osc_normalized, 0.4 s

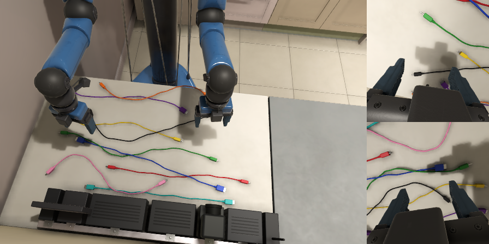R 567 -160 132, 10 -1 -99, -15 -99 0, 77. L 499 270 132, 10 2 -99, 17 -99 0, 85. Base. Camera 848 189 888, -41 -1 -91, -11 99 3

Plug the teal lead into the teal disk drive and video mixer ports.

[0.265, 0.077, -0.058, -0.073, -0.238, -0.377, 0.51, 0.445, 0.161, -0.059, 0.081, -0.233, 0.395, 0.52, 0.000, 0.000, 0.000]
